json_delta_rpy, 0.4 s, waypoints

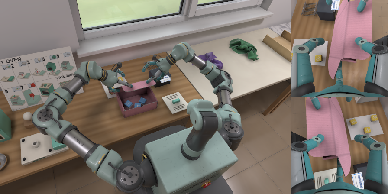R 547 -91 203, 12 69 -71, 80 -49 -35, 87, tips 0 -53 147, 44 26 147, -43 26 147. L 549 64 203, 8 -70 -71, -82 -45 35, 87, tips 0 54 147, 44 -26 147, -43 -26 147. Base. Camera -146 282 975, 56 -29 -77, -40 -92 6

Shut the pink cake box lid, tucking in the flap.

{"right": {"position": {"x": 9.2, "y": -4.0, "z": -28.0}, "rotation": {"roll": -1.3, "pitch": 1.3, "yaw": -4.3}, "grip": 0.60, "thumb": {"thumb_x": 0.0, "thumb_y": 1.3, "thumb_z": 0.0}, "index": {"index_x": 0.0, "index_y": -0.3, "index_z": 0.1}, "middle": {"middle_x": 1.5, "middle_y": 1.4, "middle_z": 0.0}}, "left": {"position": {"x": 9.7, "y": 2.3, "z": -28.0}, "rotation": {"roll": 1.5, "pitch": 1.2, "yaw": 4.3}, "thumb": {"thumb_x": 0.0, "thumb_y": -2.1, "thumb_z": -0.9}, "index": {"index_x": 1.0, "index_y": -0.2, "index_z": -0.1}, "middle": {"middle_x": 0.3, "middle_y": -1.0, "middle_z": -0.9}}, "base": {"forward": 0.0, "left": -0.1, "turn_left": 0.0}}
